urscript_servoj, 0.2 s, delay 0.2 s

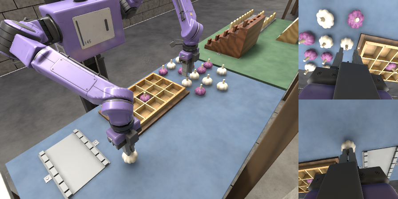R joints 111 25 41 63 -30 -78 43, 634 -258 74, 0 0 -100, 2 -100 0, 8. L joints 138 15 13 99 -15 -52 36, 519 233 87, 0 0 -100, 2 -100 0, 32. Torso joints 709. Base. Camera 933 -426 582, -55 51 -66, 71 70 -5
servoj([1.9315, 0.4346, 0.7127, 1.0959, -0.5252, -1.3684, 0.7463]) # right
rq_move(233) # right
servoj([2.4135, 0.2629, 0.2337, 1.7331, -0.2618, -0.9106, 0.6342]) # left
rq_move(168) # left
set_torso([0.709])
set_base([0.000, 0.000, 0.0000])

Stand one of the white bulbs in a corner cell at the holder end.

servoj([2.1890, 0.5340, 0.6674, 1.5209, -0.5880, -1.3224, 0.9538]) # right
rq_move(240) # right
servoj([2.3988, 0.2688, 0.2242, 1.7242, -0.2730, -0.8991, 0.6222]) # left
set_base([0.000, 0.000, -0.0003])
